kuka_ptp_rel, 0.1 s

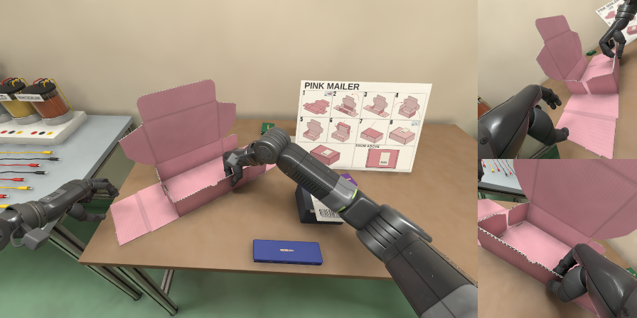R joints 55 18 -54 89 51 -68 21, 515 30 46, -10 18 -98, 80 60 3, 0, tips 18 27 123, 21 39 121, 5 38 120, -10 43 56, -22 42 51. L joints -17 44 28 124 70 -55 -6, 394 351 83, 33 -26 -91, -90 22 -39, 47, tips 15 -16 125, 24 -78 125, 6 -78 126, -10 -40 66, -21 -39 60. Torso joints 307. Base. Head 0 42. Camera 84 1 543, 72 0 -69, 0 -100 0

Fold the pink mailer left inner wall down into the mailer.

L: PTP_REL {A1 -1.19, A2 -0.86, A3 -0.18, A4 -1.50, A5 3.91, A6 1.89, A7 -8.59}
L: GRIP(47.3)
